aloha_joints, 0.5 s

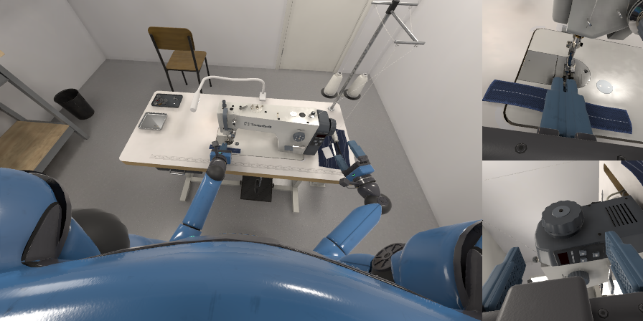R joints 45 -4 105 84 -64 13, 524 -381 158, 95 30 0, 0 1 -100, 94. L joints -14 -7 101 -25 -32 -153, 588 143 26, 91 1 -42, 1 -100 0, 2. Torso joints 595. Camera 97 7 744, 50 5 -86, 10 -99 0
[-0.240, -0.116, 1.759, -0.431, -0.563, -2.667, 0.03, 0.790, -0.076, 1.839, 1.474, -1.109, 0.221, 1.00, 0.595]

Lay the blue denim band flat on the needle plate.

[-0.243, -0.066, 1.676, -0.458, -0.531, -2.636, 0.45, 0.788, -0.075, 1.836, 1.474, -1.107, 0.220, 1.00, 0.595]
